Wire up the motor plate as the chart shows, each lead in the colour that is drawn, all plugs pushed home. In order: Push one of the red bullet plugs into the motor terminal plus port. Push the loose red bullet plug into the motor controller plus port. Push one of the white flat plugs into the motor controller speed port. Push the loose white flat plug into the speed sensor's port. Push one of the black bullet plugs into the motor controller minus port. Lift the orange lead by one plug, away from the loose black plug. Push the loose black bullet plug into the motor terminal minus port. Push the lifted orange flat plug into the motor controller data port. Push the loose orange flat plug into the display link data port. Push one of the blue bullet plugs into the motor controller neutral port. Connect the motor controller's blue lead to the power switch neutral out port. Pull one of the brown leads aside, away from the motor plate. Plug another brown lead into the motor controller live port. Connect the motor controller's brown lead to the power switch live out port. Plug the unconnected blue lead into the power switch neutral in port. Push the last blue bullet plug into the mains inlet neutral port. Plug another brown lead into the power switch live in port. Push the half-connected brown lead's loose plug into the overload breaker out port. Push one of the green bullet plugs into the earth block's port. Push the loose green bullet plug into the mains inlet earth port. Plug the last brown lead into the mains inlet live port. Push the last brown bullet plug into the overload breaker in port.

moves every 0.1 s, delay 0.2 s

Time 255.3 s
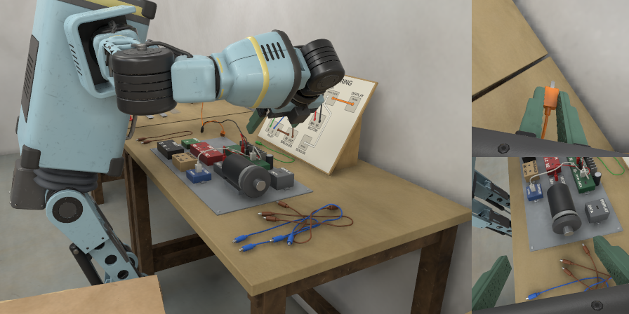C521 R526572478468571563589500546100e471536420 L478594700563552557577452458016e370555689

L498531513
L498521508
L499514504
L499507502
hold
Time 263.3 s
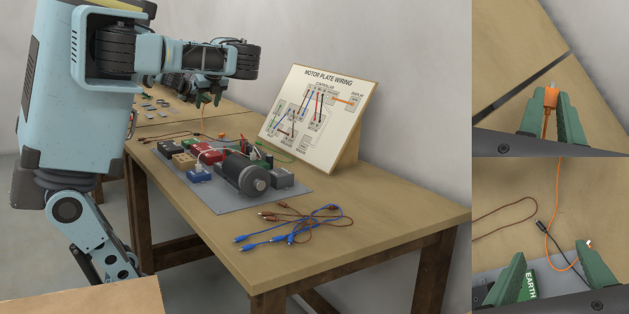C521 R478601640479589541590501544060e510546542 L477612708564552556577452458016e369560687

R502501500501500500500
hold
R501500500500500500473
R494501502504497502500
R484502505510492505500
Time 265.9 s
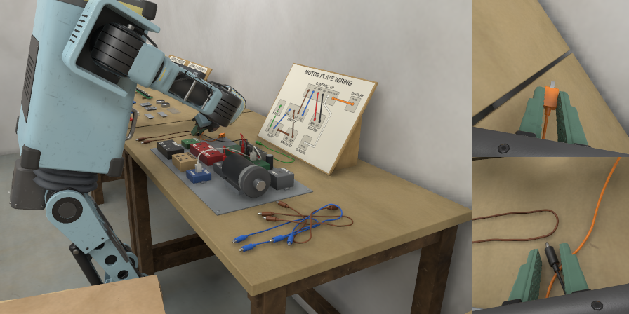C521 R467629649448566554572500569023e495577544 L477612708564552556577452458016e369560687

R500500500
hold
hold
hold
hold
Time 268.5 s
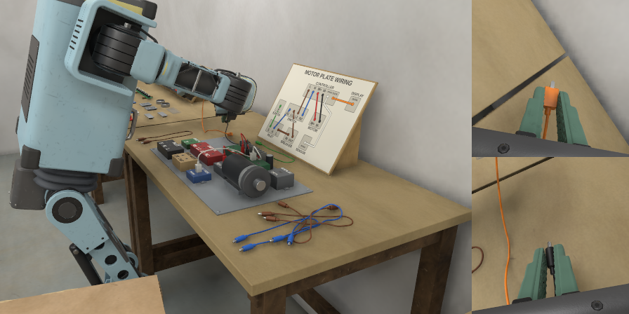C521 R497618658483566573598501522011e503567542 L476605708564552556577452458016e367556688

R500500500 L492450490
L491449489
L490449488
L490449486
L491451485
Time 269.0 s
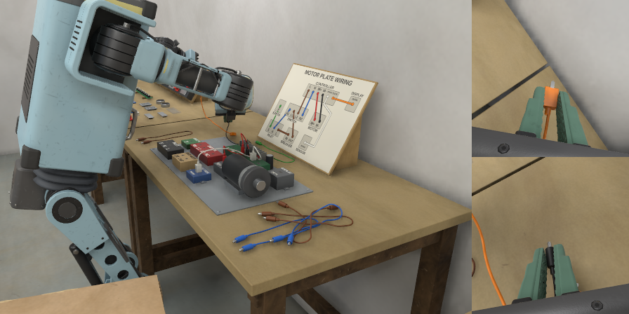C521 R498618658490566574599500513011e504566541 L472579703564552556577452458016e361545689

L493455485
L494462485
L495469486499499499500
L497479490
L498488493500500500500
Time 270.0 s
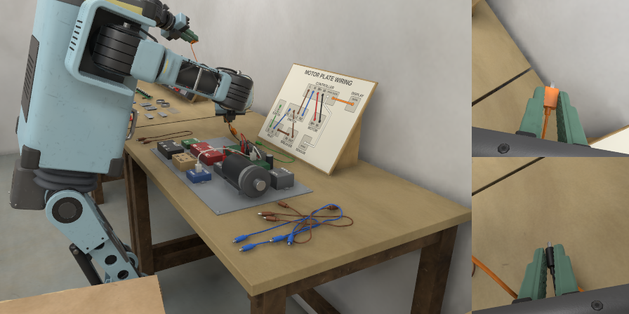C521 R498618658490566574599500513011e504566541 L466547691564552556577452458016e362538690

hold
hold
hold
hold
hold
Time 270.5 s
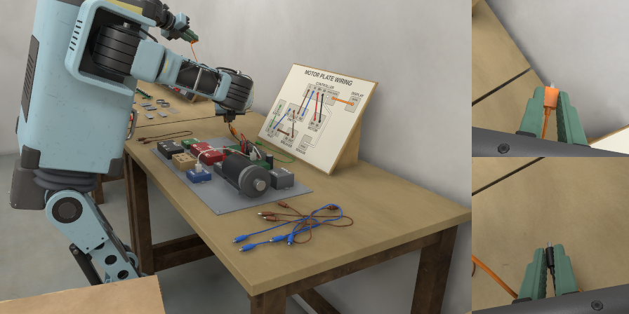C521 R498618658490566574599500513011e504566541 L466547691564552556577452458016e362538690

hold
hold
hold
L497498499
L494495498
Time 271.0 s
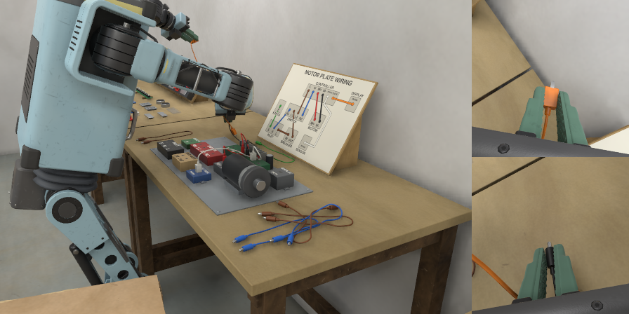C521 R498618658490566574599500513011e504566541 L466547691564552556577452458016e362538690

L490491497
L488488497
L486486497
L484486497
L483485497
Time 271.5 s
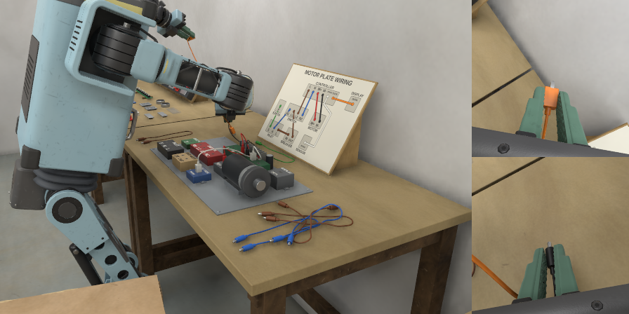C521 R498618658490566574599500513011e504566541 L462544690564552557577452458016e358536689

L484486497
L486489498
L488491499
L491494499
L494497499
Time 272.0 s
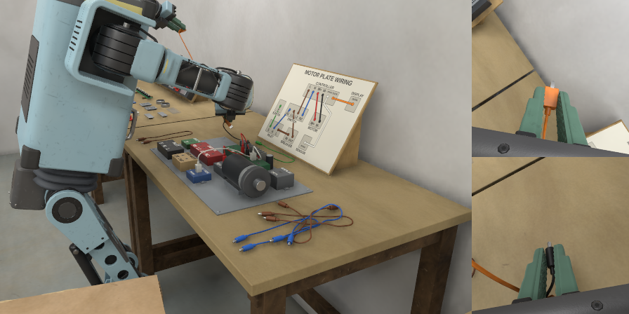C521 R498618658490566574599501513011e504566541 L453537689564552557577452458016e350530686

hold
hold
L500500500
hold
hold
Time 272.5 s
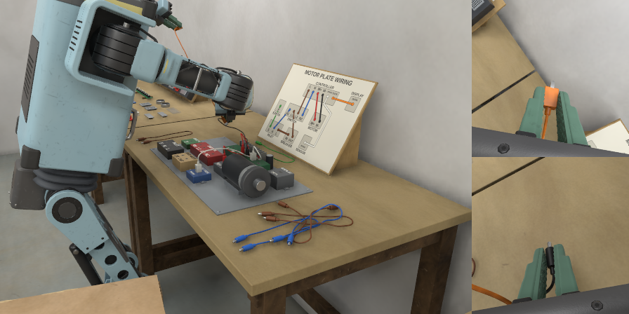C521 R498618658490566574599500513011e504566541 L450535688564552556577452458016e346528684

hold
hold
hold
hold
hold
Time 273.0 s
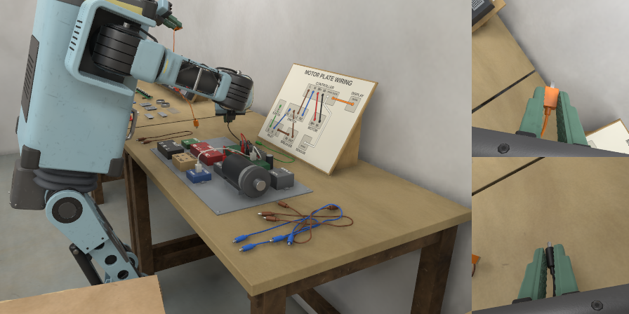C521 R498618658490566574599500513011e504566541 L450535688564552556577452458016e346528684

hold
hold
hold
hold
hold
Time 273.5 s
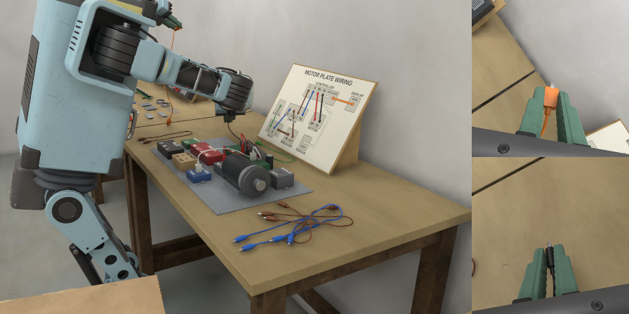C521 R498618658490566574599500513011e504566541 L450535688564552556577452458016e346528684

hold
hold
hold
hold
hold
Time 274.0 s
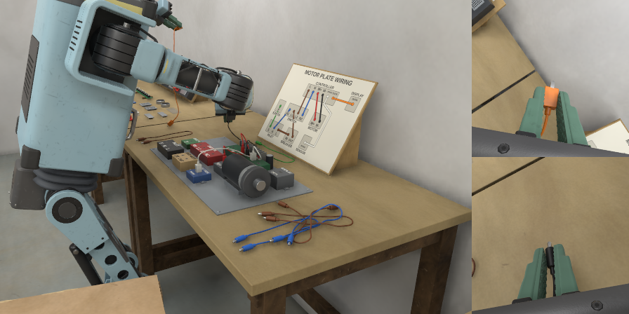C521 R498618658490566574599500513011e504566541 L450535688564552556577452458016e346528684

hold
hold
hold
hold
hold
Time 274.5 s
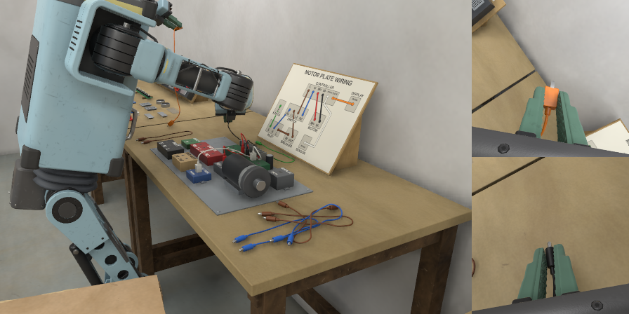C521 R498618658490566574599500513011e504566541 L450535688564552556577452458016e346528684

hold
hold
R500497500
R500483498498502500500
R501468494495504499500
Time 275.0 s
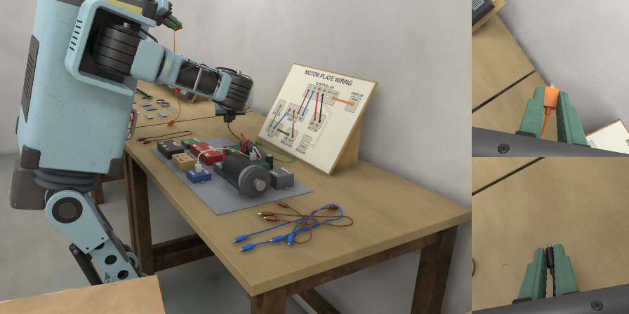C521 R498618658490566574599500513011e504566541 L450535688564552556577452458016e346528684

R501459480489508499500
R501458464484512500500
R502463452481515500500e520458484
R501472445479516501500e516461485
R501480440477517503500e512467486
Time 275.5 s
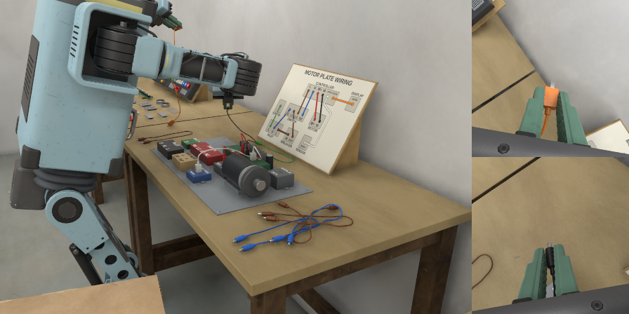C521 R498602649499576564600501501011e511553538 L450535688564552556577452458016e346528684

R501485438475519505500
R502490437474520507500
R501493437475520509500
R501496436475520512500
R501499435476521513500
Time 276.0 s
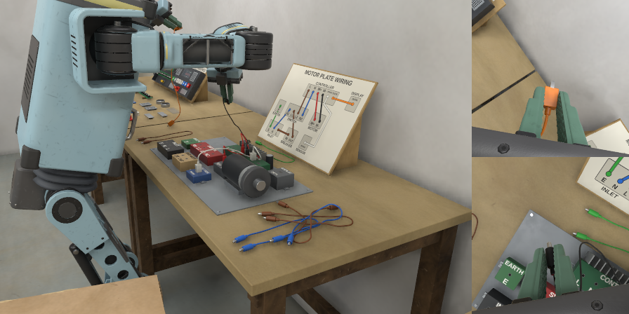C521 R499591617509596526595500467011e518537529 L450535688564552556577452458016e346528684

R501502436477520515500
R501505436479520516500
R501509437481519517500
R500514437482518518500e505513458
R500520439485517518500
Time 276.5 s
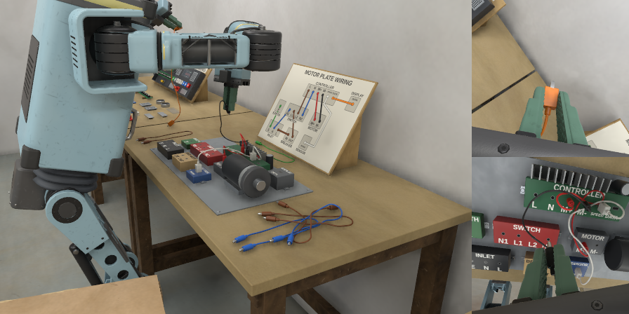C521 R500591583486598485575500434011e522536515 L450535688564552556577452458016e346528684

R500526443487516517500
R500537455490514515500
R500543470493511512500
R500540484496506507500
R500532495
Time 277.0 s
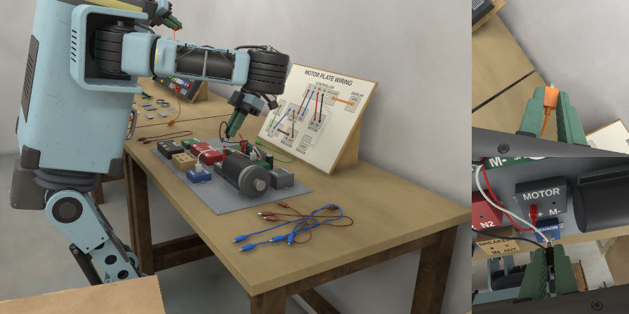C521 R501603552451582471551500414011e523546492 L450535688564552556577452458016e346528684

R500518500
R500506500
hold
hold
hold
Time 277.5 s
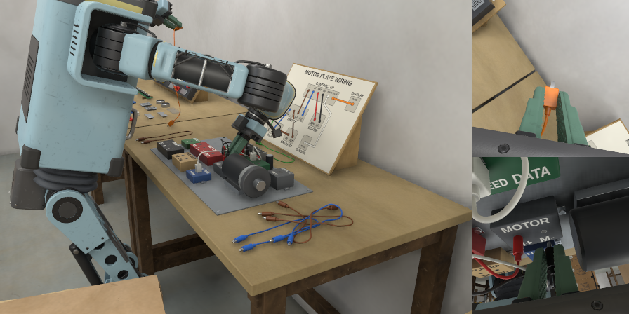C521 R501617548444578471547500411011e521554490 L450535688564552556577452458016e346528684

hold
hold
hold
R502502504
R503504507
R502505506
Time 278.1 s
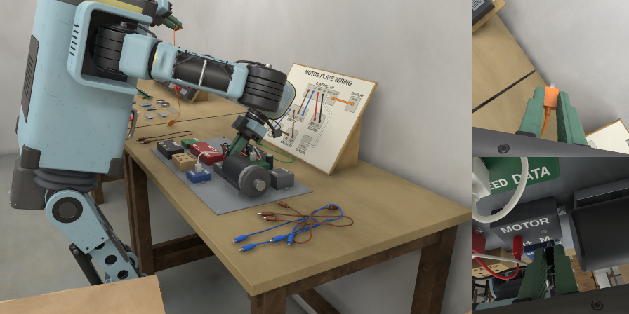C521 R501617548445578471547500412011e521554490 L450535688564552556577452458016e346528684

R501504502
R500503500
R500503500
R500504500
R500504500
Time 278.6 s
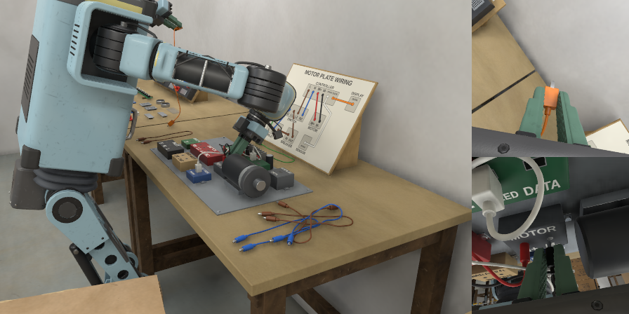C521 R502619550445578471547500412011e521555493 L450535688564552556577452458016e346528684

hold
hold
R500503500
R500505500
R500507500
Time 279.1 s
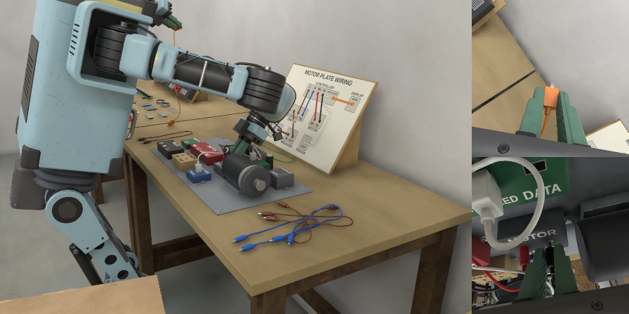C521 R502620550444578471547500412011e521556493 L450535688564552556577452458016e346528684

R498509501
R498509501
R498510501
R498510501
R498511501
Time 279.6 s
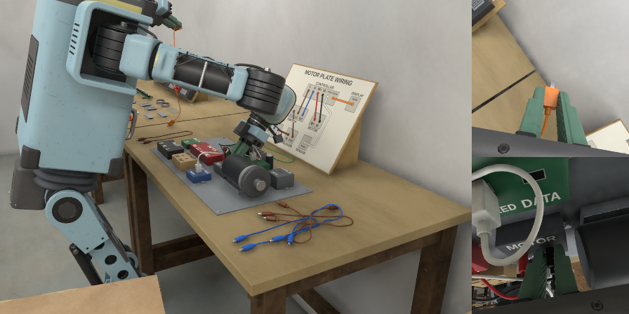C521 R502623550444578470547500412011e521556494 L450535688564552556577452458016e346528684

R498513501
R500500501500500500500
R499500501501500499500
hold
hold
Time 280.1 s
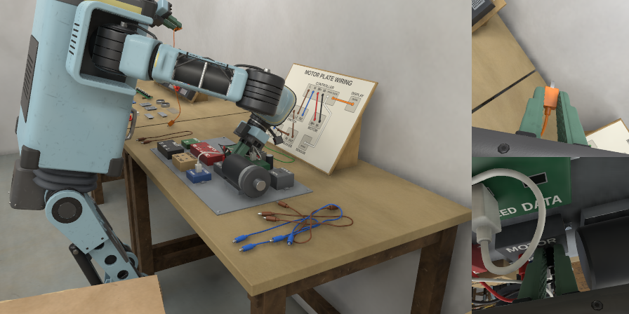C521 R502623550444577469547499412011e520557494 L450535688564553556577452458016e346528684

hold
hold
R498500501500501500511 L515493527501500500500
R499497502 L527485549501500499500
R504484504 L522479535501499498500
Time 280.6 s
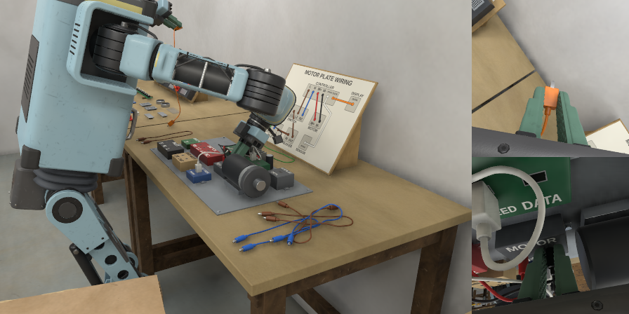C521 R502623550445578470547500412012e521557494 L451534689564552557577452457016e346528684

R509468505501500500514 L511476506503499497500
R512454505503499500500 L510484487503499497500
R512447504505497500540 L515495481502499496500
R511447501515492499540 L521495482500499495500
R509451496525487500540 L523488483500500494500
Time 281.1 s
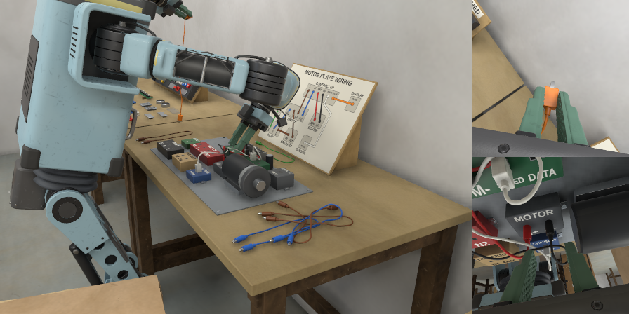C521 R506607552445579472548502412042e522551493 L461525698565548559575450457016e359534690

R508456488530485501536 L524479481500500493500
R508460480531485503500 L526477477499500492500e545502503
R509466472531486505500 L533490471497500492500e548503500
R510471465531486505500 L539506468496500491500
R512477456529486504500 L541518469494501491500
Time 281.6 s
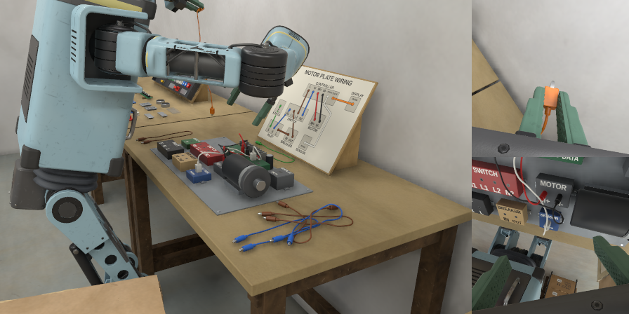C521 R511582546447585500566541438100e520541474 L474516687571539559568440458016e381538693

R512480449527486502500 L538523472493502491500
R512486444525486496500 L533527476492503492500
R511492443523486489500 L528530477490504493500
R510497446522485483500 L527530473488504494500
R510500449522485479500 L527531468486505495500
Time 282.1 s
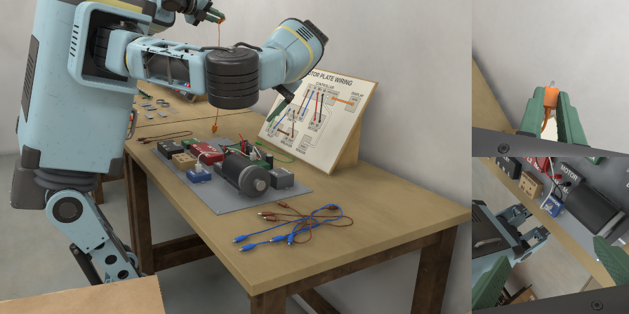C521 R517571519444578528578561486100e505539445 L495528671578535551557425465016e402547689

R510502452522486479500 L525534464485506497500
R509503455523486480500 L521538463484507499500
R508503458523486481500e461489479 L516540464483507500500
R508503460521487483500e469492486 L511540465482507502500
R507502466518489487500e481497492 L510538460481508504500
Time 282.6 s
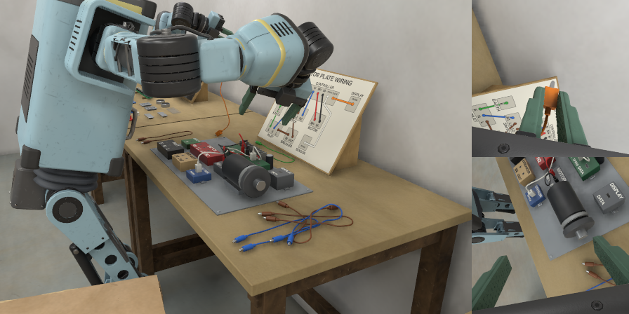C521 R523571492464579550593525528100e480530424 L507546653585542532549415483016e411560683

R506502473513491492500e490499496 L510534454479508506500
R504500485507495495500 L510530449479507508500
L510527446479507509500
L510524445479507510500
R500500501 L510522444479506512500
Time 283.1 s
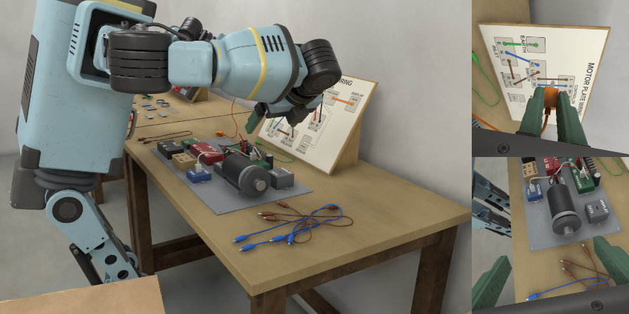C521 R526572478469571564589499545100e470528419 L513565628582558501558419508016e418573674

L509522443479505514500
L507522442480504514500
L507522443482502515500
L507524444483501516500
L507528447485501516500
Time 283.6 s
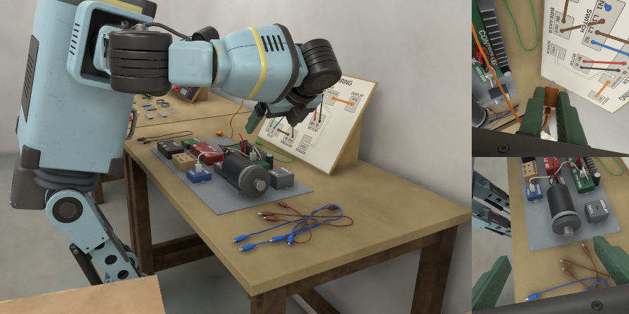C521 R526572478468571563589499545100e470528419 L518577597564570469577443529016e431581658

L507532452486500515500
L504535460488498514500
L502538467490497513500
R500500500 L501535472492498511500
L501530474494499510500
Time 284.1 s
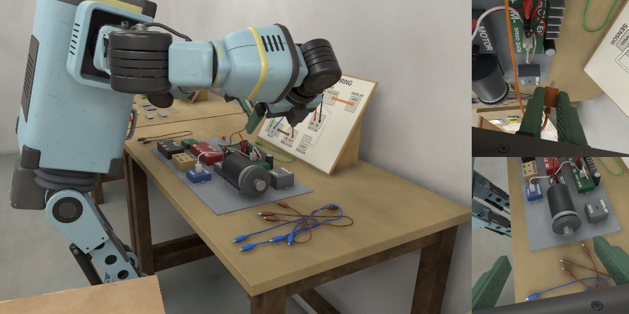C521 R526572478468571563589499545100e470528419 L521594571543575450588476541016e439587638

L502527476495499509500
L503524480496498507500
L501525489498497506500
L500525496498498505500
L500522500
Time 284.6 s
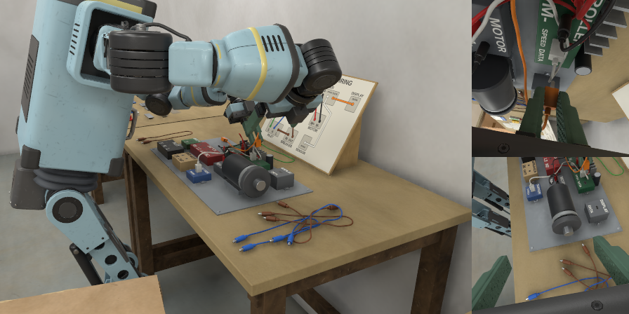C521 R526572478468571563589499545100e470528419 L522610558531576443589497545016e440591627

L500517501
L500509501
hold
L500501500
hold
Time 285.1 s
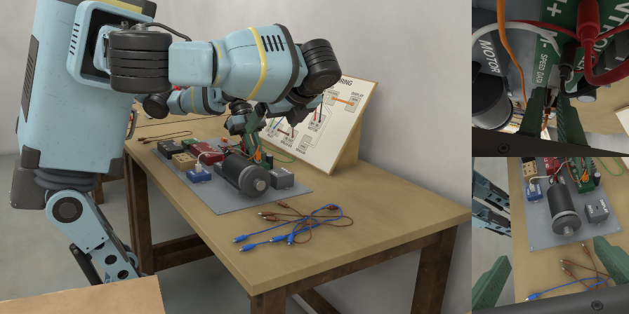C521 R526572478468571563589499545100e470528419 L522618558530576443589500546016e439593624

hold
hold
hold
hold
hold
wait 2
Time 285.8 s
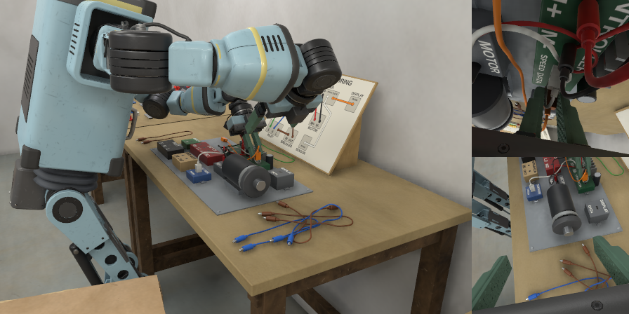C521 R526572478468571563589499545100e470528419 L522618558530576443589500546016e438593624

hold
hold
hold
hold
hold
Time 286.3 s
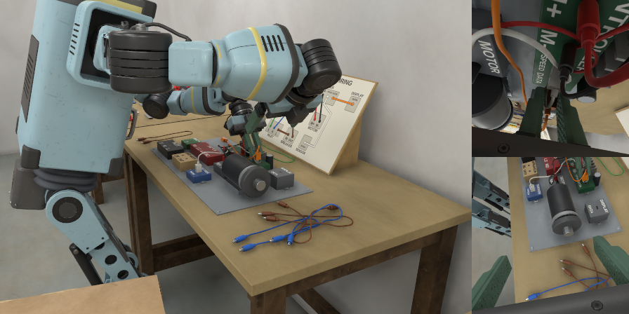C521 R526572478468571563589499545100e470528419 L522618558530576443589500546016e438593624

L500498499
L501496498
L505497495
L507500492
L505503492
L502505496
L500504499
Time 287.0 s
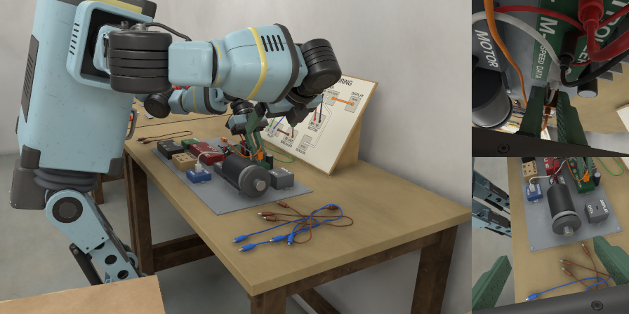C521 R526572478469571563589499545100e470528419 L524617556530576443589500546016e440592622

L499502501
L499501503
L498500505
L496500507
L496500508
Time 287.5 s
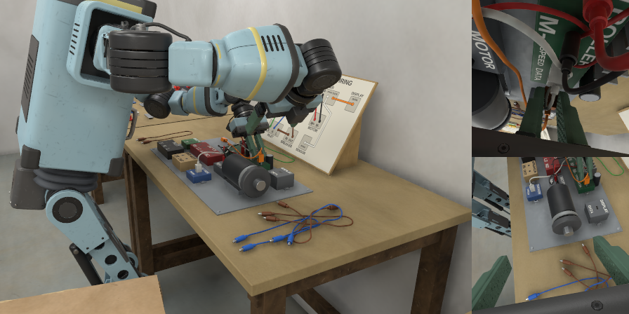C521 R526572478468571563589499545100e470528419 L524619555530576443589500546016e440592622

L496500507
L497499506
L498500504
hold
L501501498
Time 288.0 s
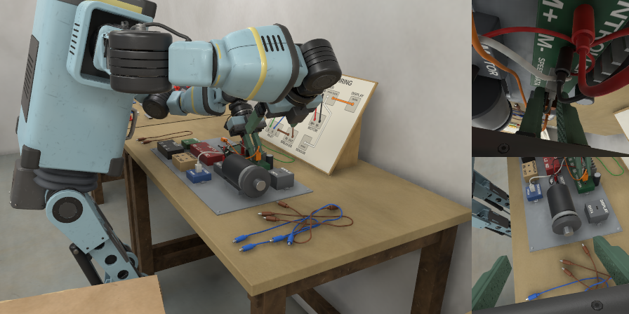C521 R526572478468571563589499545100e470528419 L522619559530576443589500546016e438593625

L502501496
L503500496
L502500497
L501500498
L500501499
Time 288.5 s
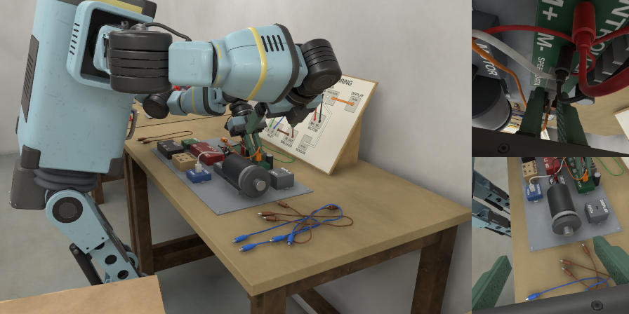C521 R526572478468571563589499545100e470528419 L523619558530576443589500546016e439593624

L500502500
L500504500
hold
hold
hold
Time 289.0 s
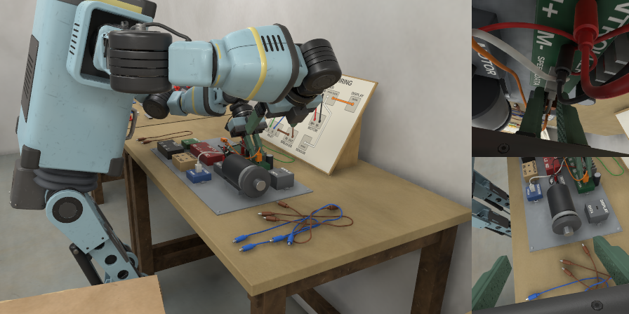C521 R526572478469571563589499545100e470528419 L523620557530576442589500546016e439593624

hold
hold
hold
hold
hold
